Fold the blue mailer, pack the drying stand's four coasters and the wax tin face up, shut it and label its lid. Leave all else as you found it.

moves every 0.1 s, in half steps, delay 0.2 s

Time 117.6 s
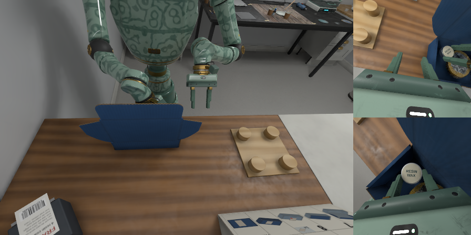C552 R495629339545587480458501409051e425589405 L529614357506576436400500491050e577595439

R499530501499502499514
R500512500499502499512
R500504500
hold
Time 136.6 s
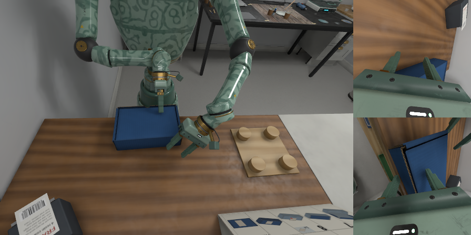C552 R489631366507576435508435424068e414586401 L505629315440574468420441513060e566572398

hold
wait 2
R501498501
hold
hold
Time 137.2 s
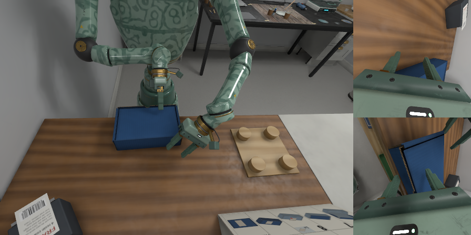C552 R489629367506576436508435424068e413586402 L505629316440574468420441513060e566572398

R500494503 L500492500
R500470503 L500452500
R500444503e504492493 L500410500
R501430501 L500386503
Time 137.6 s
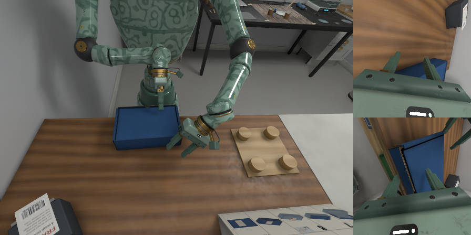C552 R489629367506576436508435424068e414586402 L505629316440574468420441513060e566572398

R500432500 L500392503
R500458500 L499432501
R500484500
L499496501
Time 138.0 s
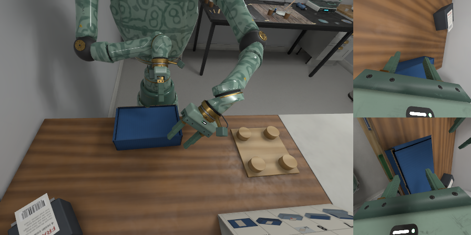C552 R490615367507576436508435424068e414585400 L505609316441574468420441513060e573563396

hold
hold
Re507526528
Re516552557
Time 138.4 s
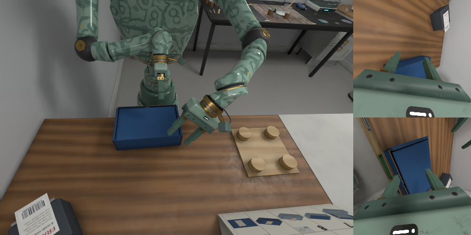C552 R490614367506576436507435424068e415585400 L505606316440574468420441513060e574562396

Re522560571
Re528552574
Re531544573
R499500501e535538572
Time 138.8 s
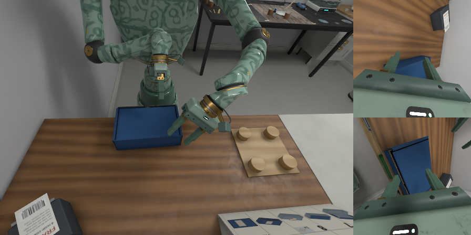C552 R490613367506577436507436424068e418593410 L505606316440574468420441513060e574562396

Re538534572
Re528520552
R500500500
hold
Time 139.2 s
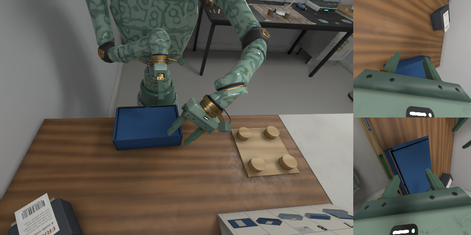C552 R490613367506577436507436424068e425601425 L505606316440574468420441513060e574562396

hold
hold
B500500501
B497500509
B492501525
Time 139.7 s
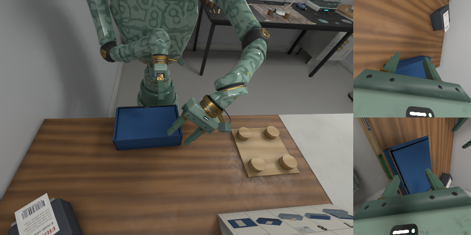C552 R490614367506576436507435424068e426602428 L505606316440574468420441513060e574562396

B488501543
L503496506500500500500 B484501556
R500498503 B481500564
B480500567
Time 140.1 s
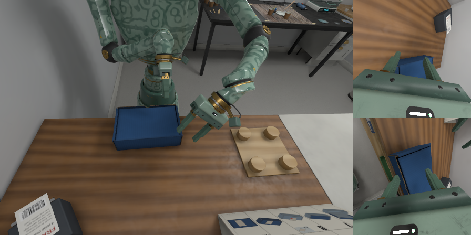C552 R497614371511576436513435425068e429602427 L516606321443574465419441507060e579562406

B481500565
L500500500 B483501557
B487501543
B493501526
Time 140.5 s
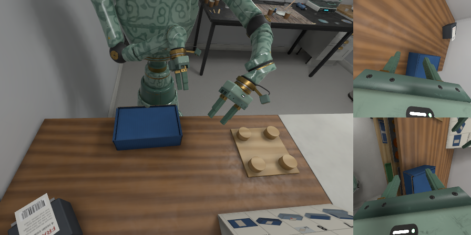C552 R515613384522576439526435428068e438602427 L543605339450574455419441492060e589562434

hold
hold
L499500499
hold
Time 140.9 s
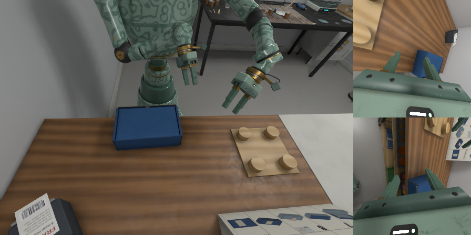C552 R522613392527576441532435431068e442602427 L554605349454574450420441485060e592562447

hold
hold
hold
R500502500 L500504500
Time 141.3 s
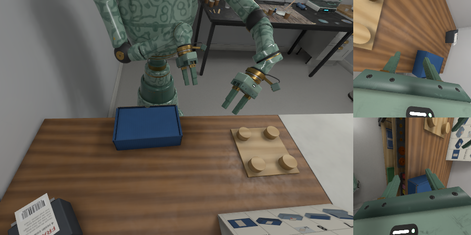C552 R522613391527576441532435431068e442602427 L554606348454574451420441485060e592562447

R499516501e500516500 L499516501e497526500
R499534501e501536499 L499534501e497550500
R500548500e501548499 L500550500e500564500
R501554499e498548496 L501556499e499564499
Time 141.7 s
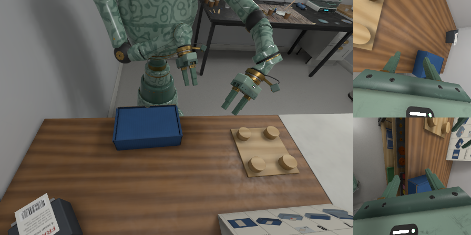C552 R522615391527576441532435431068e442603427 L554607348454574451420441485060e591563447

R500552500e498546496 L500550500500500500500e501560499
R499544501500500500500e501546499 L499542501e504554498
R499538501e504546498 L500538500e507550498
R500536500e506546500 L500536500e507550498
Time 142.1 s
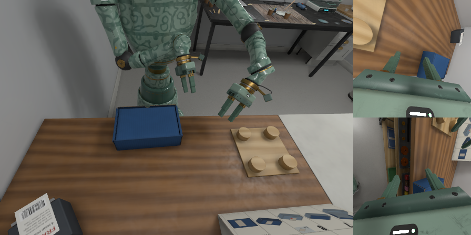C552 R522626391527576442532435431068e441613426 L554618348454574451420441485060e591577447

R500528500e510546501 L500526500e510546498
Re509530502 Le508530500
L499498501
hold
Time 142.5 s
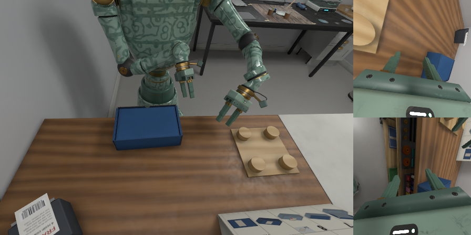C552 R522633391527576442532436431068e442623426 L554626348455574451420441485060e593587446

R499500501
hold
R496496496500500500462 L500502500
R465472474503494500500
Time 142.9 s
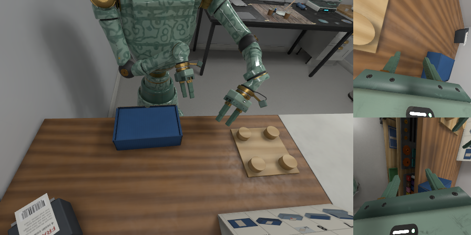C552 R522633391528576442532435431068e443624427 L554625348455574451420441485060e593588446

R428444446507488498500
R407430427510484498500
R402432423508486497500e462498471
R398436419506488497500e461494465
